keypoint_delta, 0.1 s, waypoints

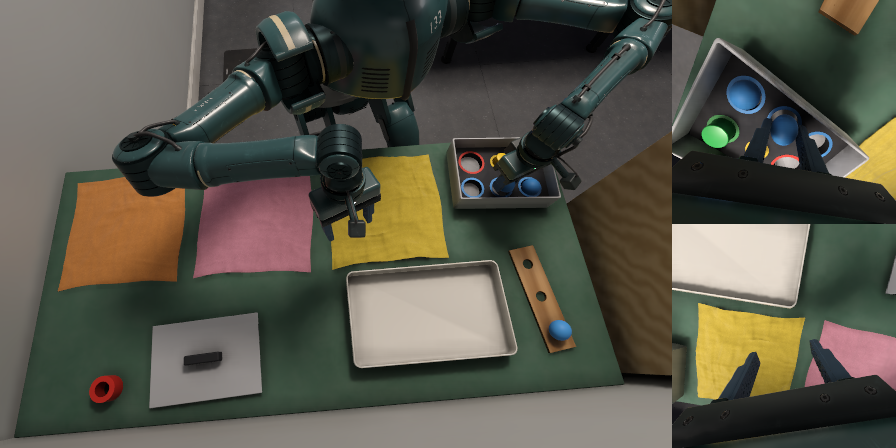R 14 653 237, 8 98 -16, -90 0 -45, 70. L 372 747 372, 0 100 0, -90 0 -43, 34. Base. Camera 798, -1 94 34, 100 1 0

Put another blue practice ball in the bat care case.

R501500500 L500506500504500502496500498 B500500500
